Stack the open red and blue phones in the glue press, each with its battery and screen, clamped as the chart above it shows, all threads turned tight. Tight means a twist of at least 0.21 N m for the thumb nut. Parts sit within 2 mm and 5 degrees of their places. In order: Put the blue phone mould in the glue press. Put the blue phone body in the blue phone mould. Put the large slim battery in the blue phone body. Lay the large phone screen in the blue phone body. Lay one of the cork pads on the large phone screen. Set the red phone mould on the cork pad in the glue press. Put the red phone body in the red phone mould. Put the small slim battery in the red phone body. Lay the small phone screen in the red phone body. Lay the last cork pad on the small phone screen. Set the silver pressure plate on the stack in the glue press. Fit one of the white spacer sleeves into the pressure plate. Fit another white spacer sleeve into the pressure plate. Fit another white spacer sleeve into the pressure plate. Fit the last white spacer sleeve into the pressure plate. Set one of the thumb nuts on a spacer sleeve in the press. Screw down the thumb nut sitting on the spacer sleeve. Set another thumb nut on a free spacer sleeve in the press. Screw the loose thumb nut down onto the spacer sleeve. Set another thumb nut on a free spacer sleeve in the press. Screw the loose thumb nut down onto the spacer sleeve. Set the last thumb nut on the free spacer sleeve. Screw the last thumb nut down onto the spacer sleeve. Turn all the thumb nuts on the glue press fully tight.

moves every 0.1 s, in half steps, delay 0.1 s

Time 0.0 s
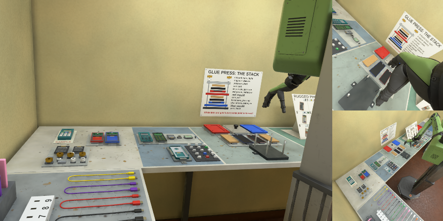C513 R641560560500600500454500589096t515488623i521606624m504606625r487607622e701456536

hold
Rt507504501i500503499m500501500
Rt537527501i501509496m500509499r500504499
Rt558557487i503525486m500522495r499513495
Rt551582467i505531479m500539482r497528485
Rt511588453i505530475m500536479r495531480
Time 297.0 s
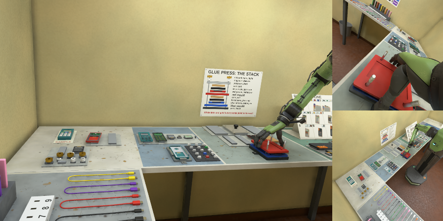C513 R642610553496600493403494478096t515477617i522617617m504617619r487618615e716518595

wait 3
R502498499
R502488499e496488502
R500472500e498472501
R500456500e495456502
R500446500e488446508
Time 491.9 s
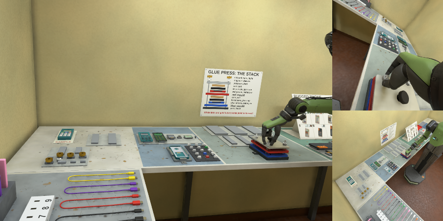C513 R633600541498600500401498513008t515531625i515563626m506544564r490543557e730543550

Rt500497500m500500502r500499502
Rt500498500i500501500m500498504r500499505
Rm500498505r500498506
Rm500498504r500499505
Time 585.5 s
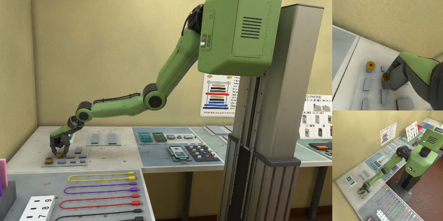C513 R396614499498600500402498521013t515527625i515565626m507544574r490540566e492546501

Rt501509498i501493499m500500497r500500497
Rm500500497r500500497
Rm500500497
Rm500500497r500500497
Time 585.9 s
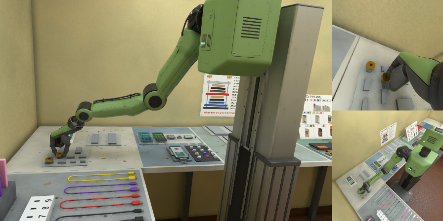C513 R396614499498600500402498521012t515528624i515565626m507544569r490540562e492546501

hold
Rm500500497r500501498
R500496500
R500472500500502500500
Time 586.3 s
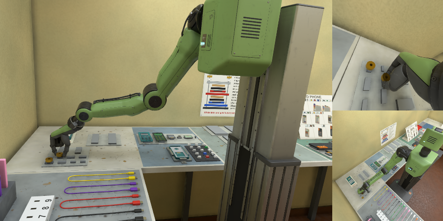C513 R396614499498600501402498521012t515528624i515565626m507544566r490541559e492546502

R502448499500504500500i501492498m500500499r500501499
R513440499500506500500
R532448499
R561464499500504500500
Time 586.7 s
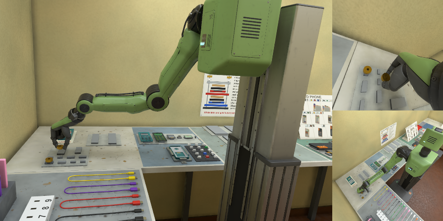C513 R399603499498600501403497524012t515528624i515565626m507544565r490542558e497548505

R584474497
R600480497
R606478497
R608480498500498500500
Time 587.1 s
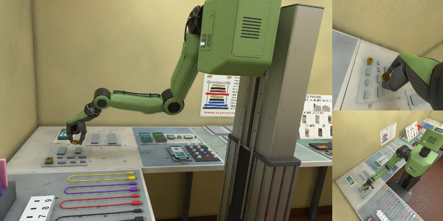C513 R419597499497600500403497525012t515528624i515565626m507544565r490542558e515553513

R608480496500496500500
R608480496500494500500
R605480495499492498500
R597482496499492498500
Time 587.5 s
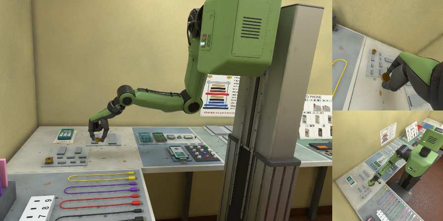C513 R441593499497600500402497521012t515528624i515565626m507544565r490542558e535551523

R586484497499492498500
R568488496499492498500
R551490497500492500500
R529496496
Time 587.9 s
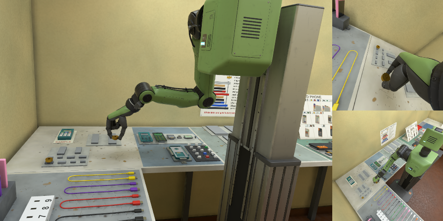C513 R456590498497600500401497515012t515528624i515565626m507544565r490542558e547545530

R510500498
hold
hold
hold
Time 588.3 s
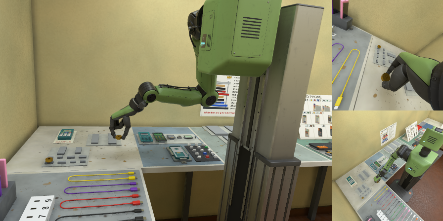C513 R458590498497600500401497515012t515528624i515565626m507544565r490542558e549545531

hold
R501500497
hold
R499500498500500500500
hold
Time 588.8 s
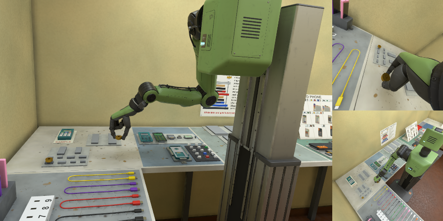C513 R457590498497600500401497514012t515528624i515565626m507544565r490542558e549545531

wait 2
B497500499
B490500497
B482500495
B475500493
